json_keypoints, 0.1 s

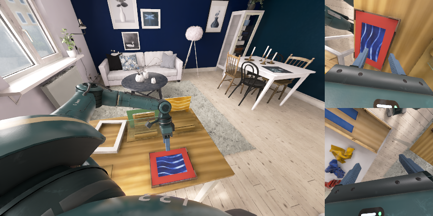R 350 -389 366, 0 0 -100, 0 100 0, 110. L 384 221 83, -27 -28 -92, 65 65 -38, 59. Base. Head 35 38. Camera 100 49 583, 65 45 -61, 57 -82 0
{"right": {"points": [350.0, -389.3, 486.3, 349.9, -454.3, 366.3, 350.0, -324.3, 366.3]}, "left": {"points": [415.9, 254.1, 193.3, 409.3, 246.8, 67.4, 358.0, 195.2, 97.8]}, "base": [0.0, 0.0, 0.000], "head": [0.609, 0.662]}

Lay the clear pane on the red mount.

{"left": {"points": [412.8, 278.8, 228.2, 405.6, 270.6, 105.5, 368.2, 232.4, 123.1]}, "base": [-0.1, 0.0, 0.000]}
